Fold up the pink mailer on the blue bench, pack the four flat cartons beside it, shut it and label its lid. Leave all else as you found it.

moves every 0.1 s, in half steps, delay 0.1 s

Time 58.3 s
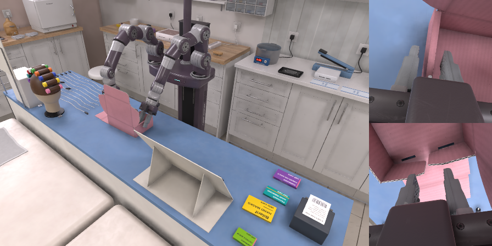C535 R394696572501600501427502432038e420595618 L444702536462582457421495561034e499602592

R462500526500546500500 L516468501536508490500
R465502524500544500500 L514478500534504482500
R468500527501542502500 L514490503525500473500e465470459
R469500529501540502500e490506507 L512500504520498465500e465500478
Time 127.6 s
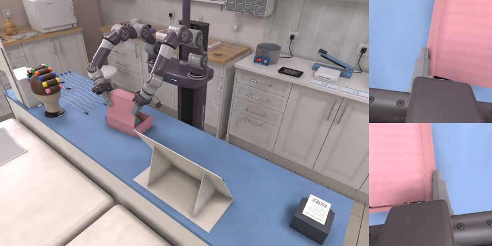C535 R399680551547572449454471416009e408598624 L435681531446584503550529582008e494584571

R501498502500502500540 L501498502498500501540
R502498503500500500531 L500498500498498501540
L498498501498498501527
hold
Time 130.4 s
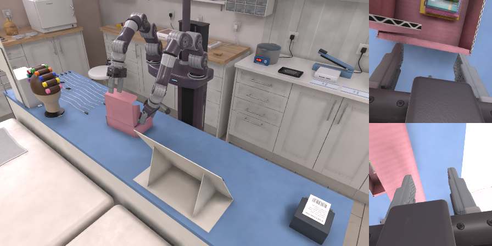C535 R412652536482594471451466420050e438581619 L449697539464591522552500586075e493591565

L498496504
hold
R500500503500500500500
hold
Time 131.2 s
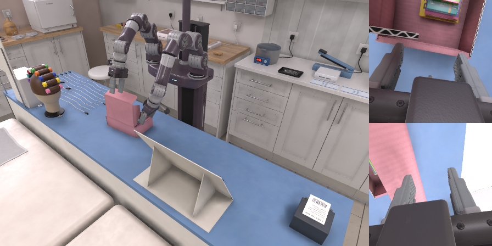C535 R412652536482594470451465420050e438581619 L449696539463591521552501586075e494591565

R517548532509502496500 L501516504
R509544518516500491500 L500514503
R506544511519500488500 L498514501
R505536514517500489500 L498514501
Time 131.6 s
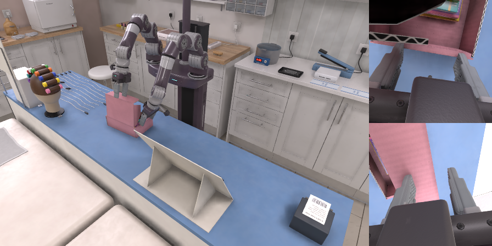C535 R415662542486597478449474418050e438581619 L449700539464591522553501585075e493593564

R513534527516500491500 L498512504
R522536539514500492500 L498516504500500500500
R525546546516500491500 L498516504
R527552545516500491500
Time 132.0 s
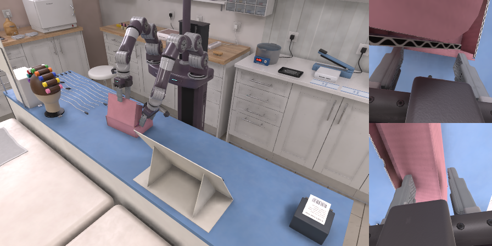C535 R420671549494599490447488416050e437585616 L449700539464590523553500585075e492594563

R526560543505500496500
R523562540492500506500
R518562534481500515500
R512554526473500518500
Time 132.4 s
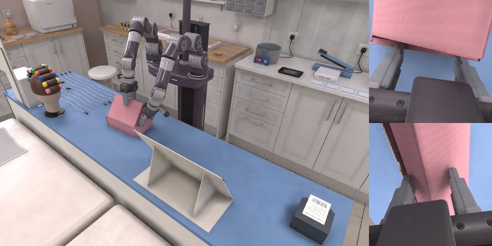C535 R424683557491599486448483416051e440584618 L449700539464590523553500585075e492595563

R506544518469500519500
R505538514469500519500
R507530510475498514500 L498516504
R508524507484498509500
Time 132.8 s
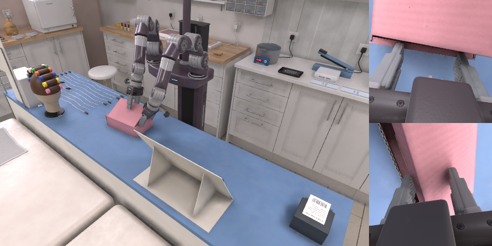C535 R426690559479592467451461422051e443585622 L449701539464590523553500585075e492595563

R505514506503500498500
R503504508521500489500
R502502509532500483500
R502506509534500479500
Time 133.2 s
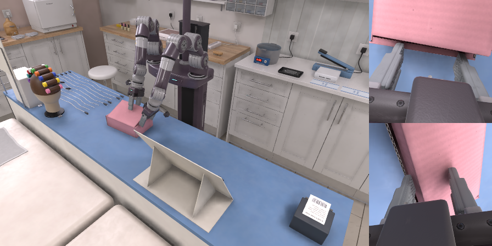C535 R427692561482594472450466420051e444585622 L449701539464590523553500585075e492595563

R503512510536500478500
R506516511534500479500
R506518508525500483500
R505520506516500488500
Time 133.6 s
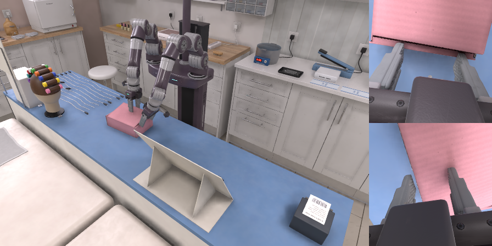C535 R428695563497600496447495415050e439589613 L449701539464590523553500585075e492595563

R504522505510500493500
R501522504506500495500
R498514501
R498506501
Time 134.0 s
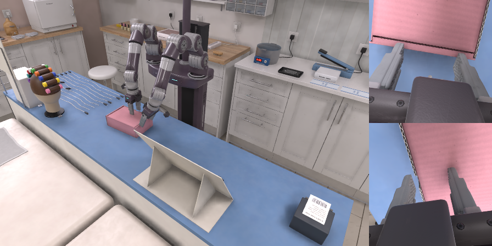C535 R429699563501600501447501415050e438592611 L449701539464590523553500585075e492595563

hold
hold
R497468510 L506486501
R492436526503502500500 L516460498
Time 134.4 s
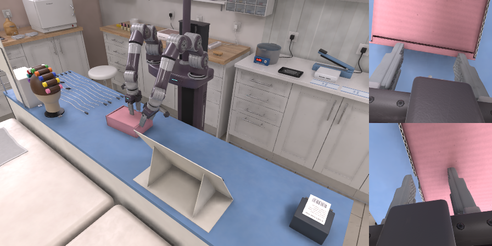C535 R428698564501600501447501415050e438591612 L449700539464590523553499585075e493594563

R479434564 L538442506494500495500
R469456607500504500500e491464534 L563444523493502490500e530434530
R460470629 L582458538489504486500
R455474632497504500500 L594472544488504481500
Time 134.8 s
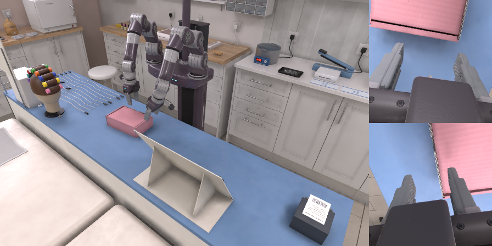C535 R424688578501600502445502416050e436581621 L458690541468593520554501584075e497585567

R456478634500504500500 L599480547488504481500
R457480631501504502500 L602478548488506481500
R458480630501504502500 L602478548488506481500
R458480630501504502500 L600480549489504479500
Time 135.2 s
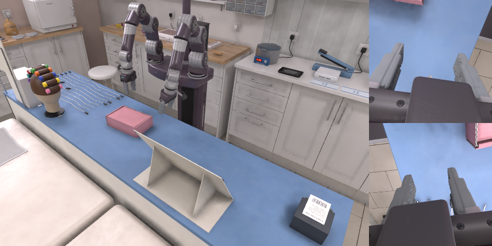C535 R414684605501600499443500418050e432570638 L479686551479597512556502582075e506573577

R457480631503504500500 L602480551489504479500
R458480630503504500500 L602478548489506479500
R458480630501504502500 L602478548489506479500
R461482620501504502500 L595480546490504480500
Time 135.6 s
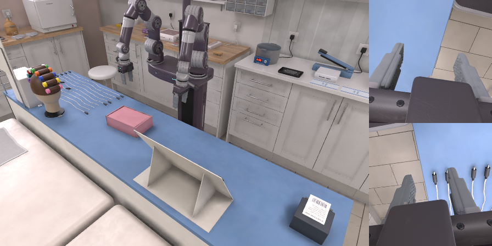C535 R405680632501600499441500419050e431564655 L499682560493600503559502580075e515565590

R477488578 L561488531493502488500
R491494532504502502500 L527494512
hold
hold
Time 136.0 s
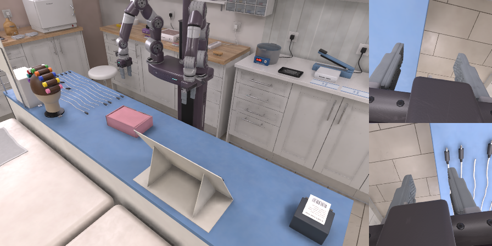C535 R401678645501600499439500421050e432562664 L510679566499600499560501580075e520562599

hold
hold
R498500504
R498500504
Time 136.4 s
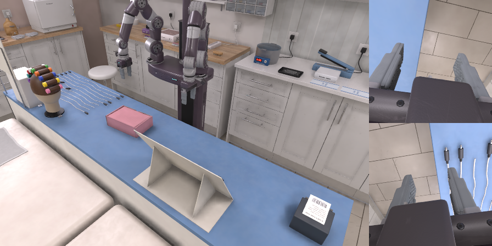C535 R401678645500600500439500421050e432562664 L510679565500600499561501580075e519562598

L500500500
hold
hold
hold
B499504500
